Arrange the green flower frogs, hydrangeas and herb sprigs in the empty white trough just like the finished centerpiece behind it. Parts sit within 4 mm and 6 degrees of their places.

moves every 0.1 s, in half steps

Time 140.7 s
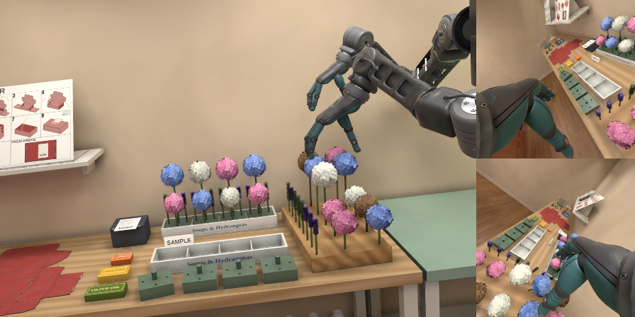C512 R571547631500600500400500499096t515488623i521606624m504606625r487607622e658547677 L553563540499600500600501502096t515512623i521394624m504394625r487393622e604540456

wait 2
Li501500500r500511501
Li502500500m501500500r500542494
Li502500500m502500500r502564467
Lr503551448
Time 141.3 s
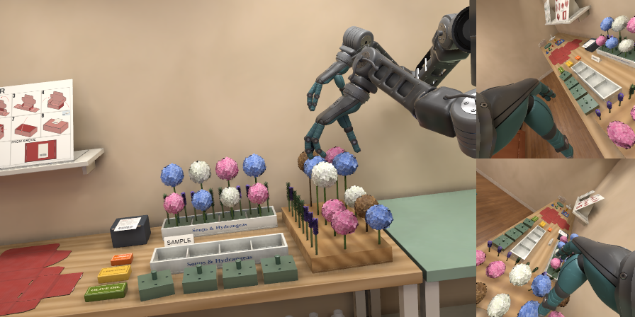C512 R571547631500600500400500499096t515488623i521606624m504606625r487607622e658547677 L553563540499600500600501502096t515512623i523395624m505394625r488437614e604540456

Lr502524455
Lr501503476
Lr500500492
Lr500500496
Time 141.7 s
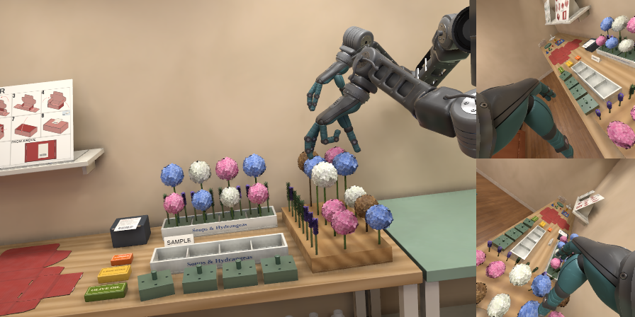C512 R571547631500600500400500499096t515488623i521606624m504606625r487607622e658547677 L553563540499600500600501502096t515512623i523394624m506394625r490460568e604540456

R500496500 L500496500r500500498
R500484500e500484500 L500484500e500484500
R500466500e500466500 L500466500e500466500
R498452501e498454501 L498452501e500456500
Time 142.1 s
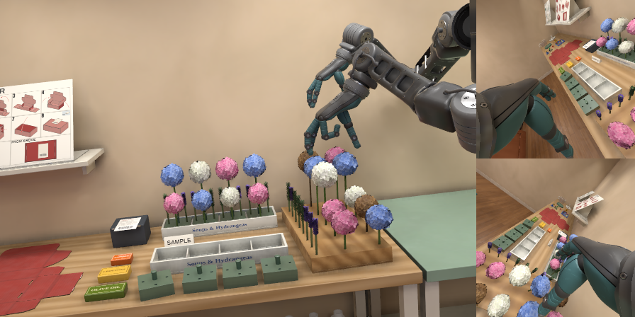C512 R571543631500600500400500499096t515488623i521606624m504606625r487607622e658543677 L553560540499600500600501502096t515512623i523394624m506394625r490460566e604537456

R500446500e494452501 L500446500e497454502
R500452500e497456502 L500452500e498456501
R500458500e498458501 L500458500e500458500
R500462500e502460499 L500462500e500460500
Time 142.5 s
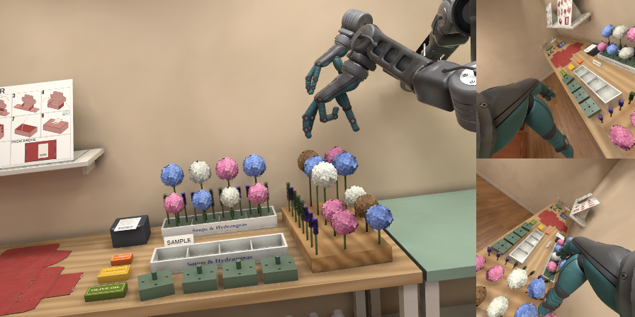C512 R571533631500600500400500499096t515488623i521606624m504606625r487607622e657534677 L553549540499600500600501502096t515512623i523394624m506394625r490460566e603527456

R500460500e502458499 L500460500e500458500
R500460500e502458499 L500458500e500458500
R500464500e504460500 L500464500e502460499
R500476500e508468498 L500476500e503468498
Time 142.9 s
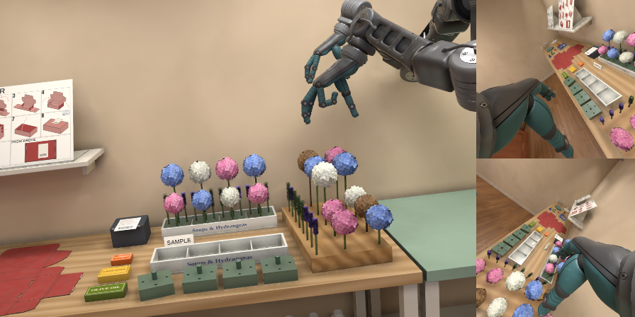C512 R571524631500600500400500499096t515488623i521606624m504606625r487607622e657525677 L553540540499600500600501502096t515512623i523394624m506394625r490460566e603518456

hold
hold
hold
hold
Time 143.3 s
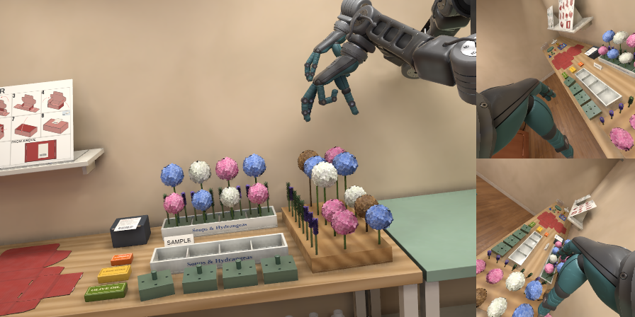C512 R571523631500600500400500499096t515488623i521606624m504606625r487607622e658523677 L553540540499600500600501502096t515512623i523394624m506394625r490460566e604517456

hold
R500500500
R503506501497502499500
R508520502493504495500
R516536507486508492500e528532477
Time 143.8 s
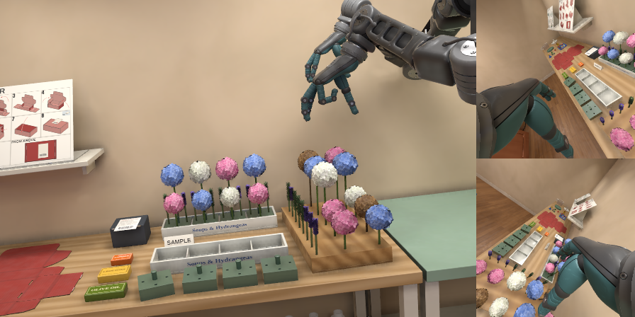C512 R572525631501600498400501500096t515488623i521606624m504606625r487607622e660524676 L553539540499600500600501502096t515512623i523394624m506394625r490460566e604517456

R523550512481514487500e540546466
R533566518480518484500e556552457
R545578523478522480500e573550450
R560588528476526477500e585546443
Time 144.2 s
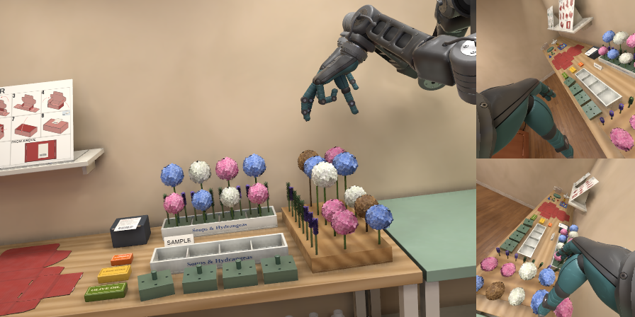C512 R579539634511598482402513512096t515488623i521606624m504606625r487607622e671535667 L553539540499600500600501502096t515512623i523394624m506394625r490460566e604516456

R572592535476530477500e595538437
R582590539479532475500e598528433
R588584538483532473500e594514435
R589576535486532476500e586504440
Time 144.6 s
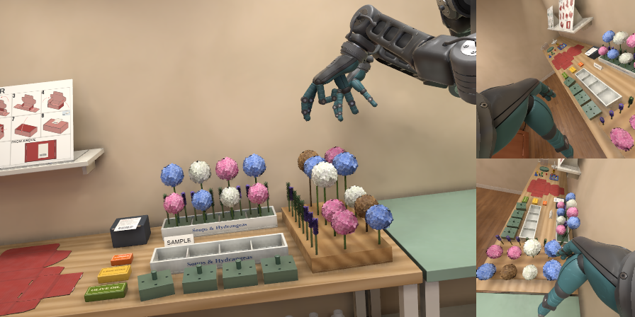C512 R597557642522590462411534530096t515488623i521606624m504606625r487607622e692541653 L553539540499600500600501502096t515512623i523394624m506394625r490460566e604516456

R584562531490528478500e576498448
R571546524493522483500
R548530516496514489500
R525516507499506494500
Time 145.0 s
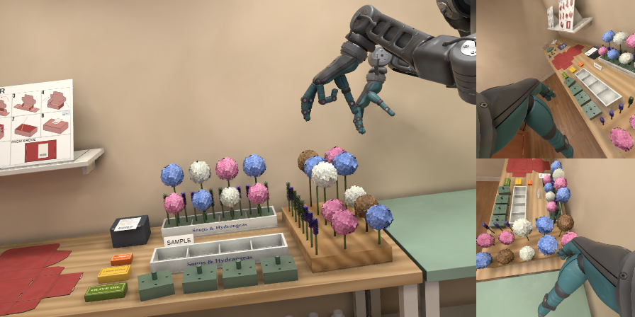C512 R612568646525584452422547542096t515488623i521606624m504606625r487607622e705540644 L553539540499600500600501502096t515512623i523394624m506394625r490460566e604517456

hold
R500498500
hold
hold
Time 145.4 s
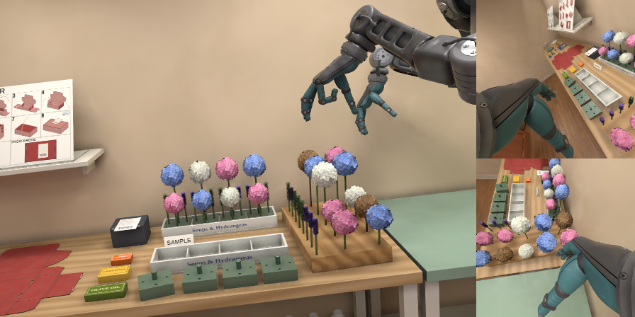C512 R613568647526584452423548542096t515488623i521606624m504606625r487607622e706539643 L553539540499600500600501502096t515512623i523394624m506394625r490460566e604517456

B501500498
B506500491
B513500481
B520500470
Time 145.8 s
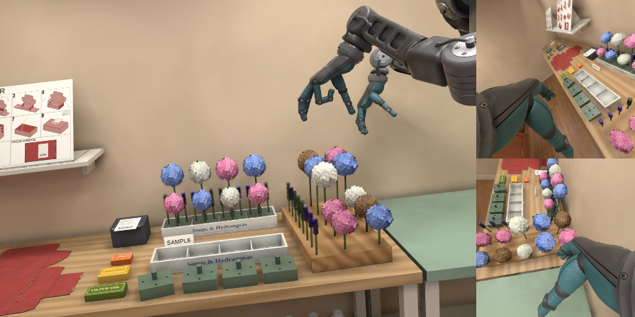C512 R614568648525584452424548544096t515488623i521606624m504606625r487607622e706539643 L550539543499600500600501499096t515512623i523394624m506394625r490460566e599517458

R498500501 B527501459
B534503450
B540504441
B545506434
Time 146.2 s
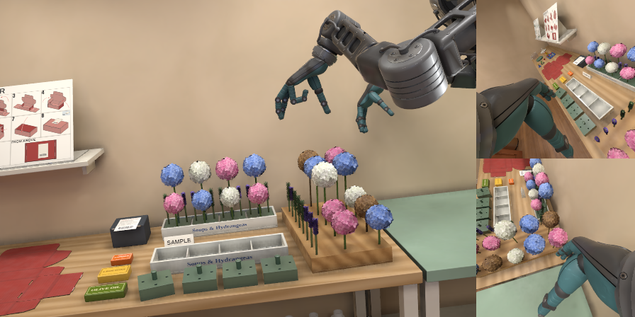C512 R615568655517584449431548555096t515488623i521606624m504606625r487607622e705539637 L537539561499600500599501485096t515512623i523394624m506394625r490460566e573517469

B549509429
B552512425
B553515421
R500500500499500499500 B553519419
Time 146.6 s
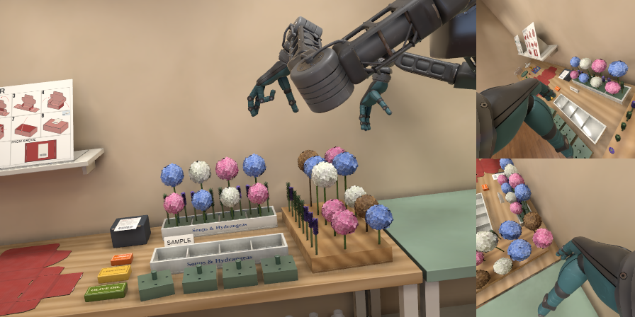C512 R617568663505584446445548569096t515488623i521606624m504606625r487607622e701539624 L520539587499600500593501463096t515512623i523394624m506394625r490460566e535517490

B552523420
B550525422
B546526425
L502500501 B541527430
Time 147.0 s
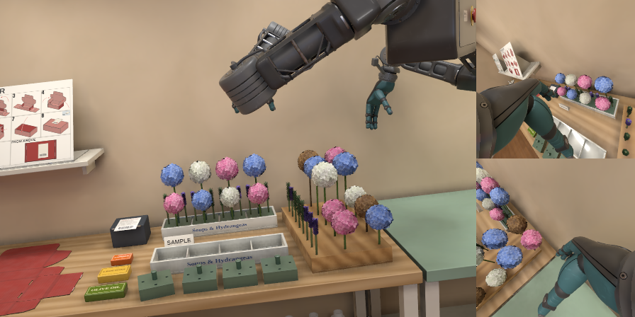C512 R621568664493584446463548579096t515488623i521606624m504606625r487607622e693540607 L509539613499600501582501443096t515512623i523394624m506394625r490460566e501516515

B535526436
B530525443
B524522451
B518518461
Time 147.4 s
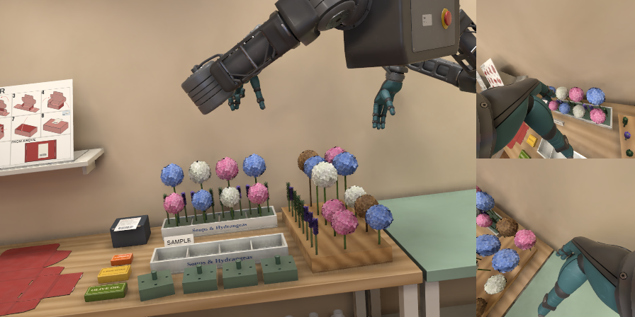C512 R623568661484584448476548584096t515488623i521606624m504606625r487607622e685540592 L505539629499600501572501430096t515512623i523394624m506394625r490460566e480517535

B513513471
B508508482
hold
hold
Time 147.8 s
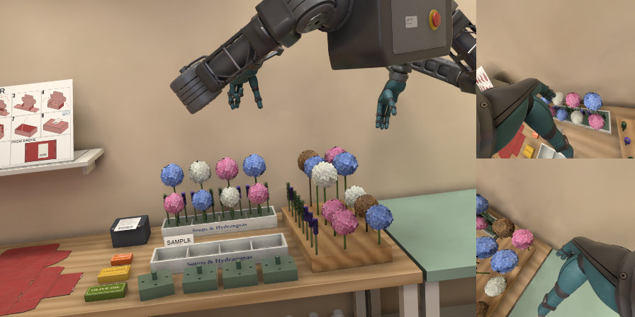C512 R625568658480584449482548586096t515488623i521606624m504606625r487607622e683540586 L505539635499600501566501425096t515512623i523394624m506394625r490460566e474517542

hold
hold
hold
L482522480500498500500t500489501i501515501m500512500
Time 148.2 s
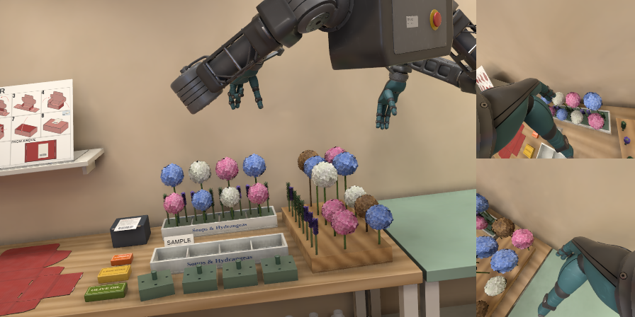C512 R625568659480584449482548586096t515488623i521606624m504606625r487607622e683540586 L505540635499600501566501425096t515512623i523395624m506394625r490460566e474517542

L461544460500494500500
L446560444500492500500t500487501i500513500m500512500
L442564442500492500500t500488500i500511500m500512500
L439568437500492500500t500487500i500512500m500512500
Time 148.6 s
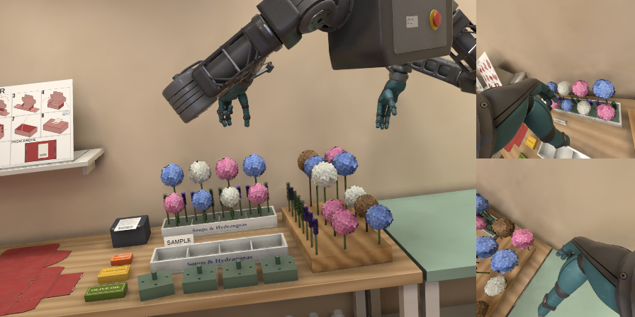C512 R625568659480584449482548586096t515488623i521606624m504606625r487607622e683540586 L493553623499600501571501429067t515495625i524414626m506411625r490460566e471520526

L441566437500492500500t500488500i500512500m500512500e487496412
L439566439500492500500t500489500i500512500m500512500e490490416
L438568441500492500500t500490500i500512500m500512500e495488422
L439570439500492500500t500491500i500505500m500512500
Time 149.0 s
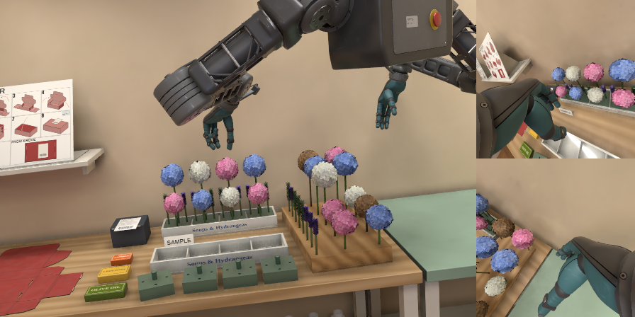C512 R625568659480584449482548586096t515488623i521606624m504606625r487607622e683539586 L480567610499600501575501433039t515482624i524430626m506427625r490460566e469518508

L439568439500492500500t500490500i500505500m500505500
L439568439500490500500t500497500m500505500
L438566441500490500500t500496500
L438566441500492500500t500496499i500503499m500503499
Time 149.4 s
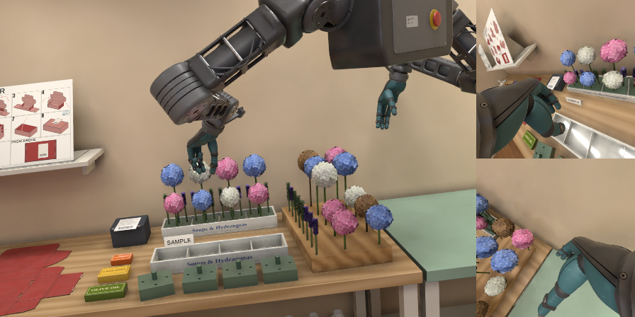C512 R625568659480584449482548586096t515488623i521606624m504606625r487607622e683539586 L466582597499600501579501438028t515475625i524433626m506433625r490460566e470516494

L436568441500492500500t501485496i499508498m500507497r500499498
L439568439500492500500t500499500i499500500m501500500r500499500e503484464
L439568439500492500500i500498501r500500501e502486470
L437566439500490500500e505492474
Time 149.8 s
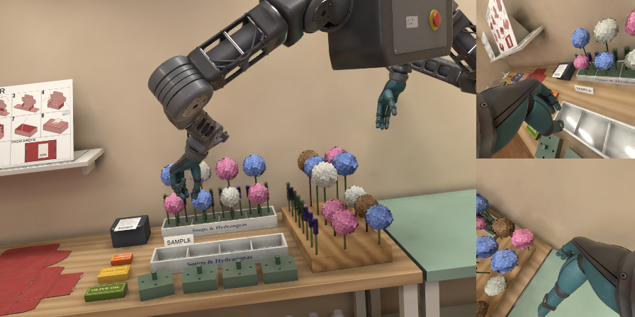C512 R625568659480584449482548586096t515488623i521606624m504606625r487607622e683540586 L453597584500600500582501443023t515472624i523434625m507434625r490460566e470513486

L439568439500490500500e508498479
L438568441500492500500e507500485
L439568439500492500500
L439566439500492502500
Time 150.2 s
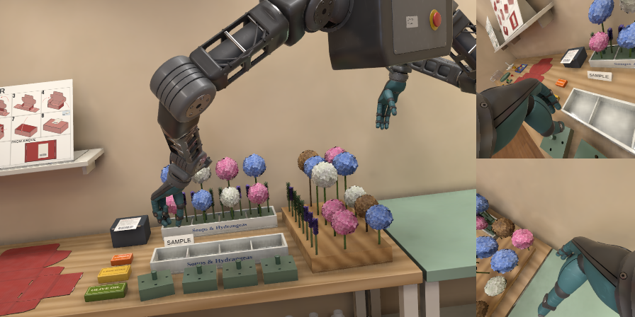C512 R625568659480584449482548586096t515488623i521606624m504606625r487607622e683540586 L439611571500600500586500449025t515473624i524434626m507433625r490460566e472513482

L441568439500492502500
L442566444500492500500
L445562446500492500500
L459552459502494500500
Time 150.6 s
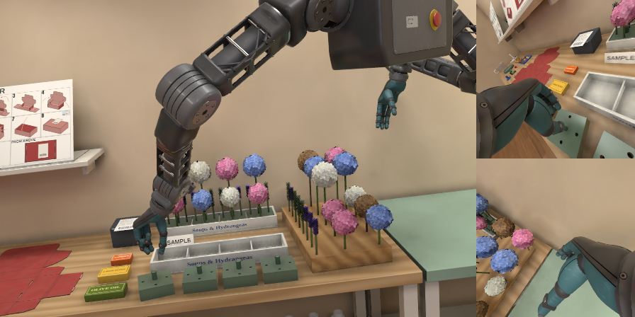C512 R625568659480584449482548586096t515488623i521606624m504606625r487607622e683540586 L427625559500600500588500453025t515473624i524434626m507433625r490460566e474517483

L475542473500496500500
L488522487
L495506497500498502500
hold
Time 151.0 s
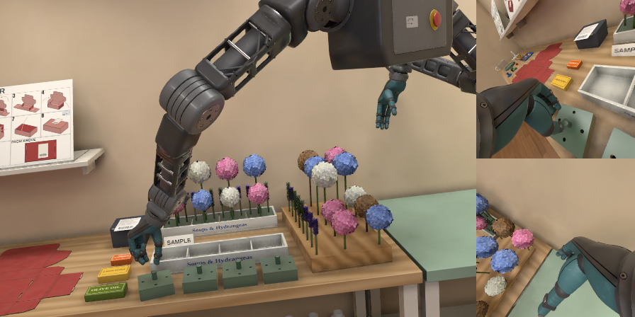C512 R625568659480584449482548586096t515488623i521606624m504606625r487607622e683540586 L425629557499600500589501455025t515473624i524434626m507433625r490460566e475519484

hold
hold
hold
L502526498
L504550499500500498500
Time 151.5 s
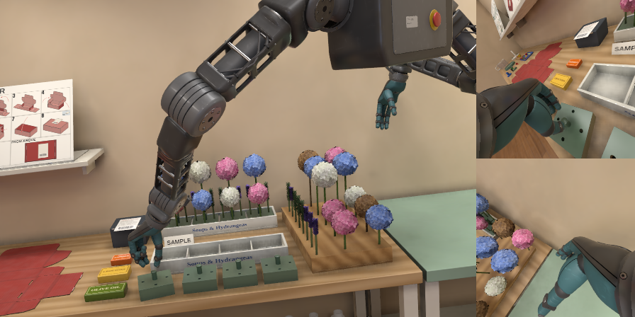C512 R625568659480584449482548586096t515488623i521606624m504606625r487607622e683540586 L425633556500600500589500455025t515473624i524434626m507433625r490460566e476521485

L506558499e512532531
L500546500
L498526500
hold
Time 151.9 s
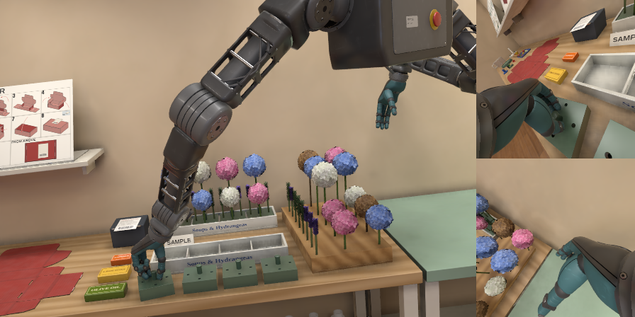C512 R625568659480584449482548586096t515488623i521606624m504606625r487607622e683539586 L425641557500600501589500455024t515473624i524434625m507433625r490460566e478527490

Li500499500
Lm499500500
Lt500495500i500505500m499505500
hold
Lt500495500m500505500
L502504500t500498500i500506500m500505500
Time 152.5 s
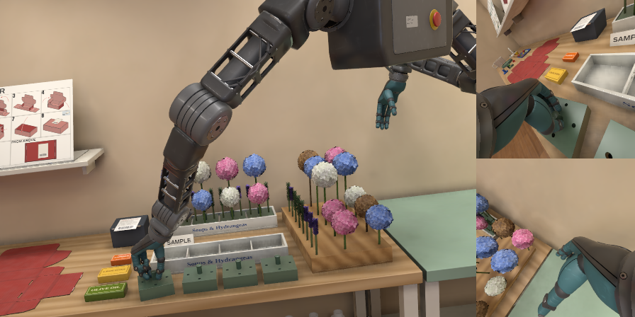C512 R625568659480584449482548586096t515488623i521606624m504606625r487607622e683539586 L425641557500600501589500455017t515470625i524438626m506438625r490460566e478527490

Lt500501500i500505500m500505500
Li500506500m500505500
Li500506500m500505500
Li500506500m500505500
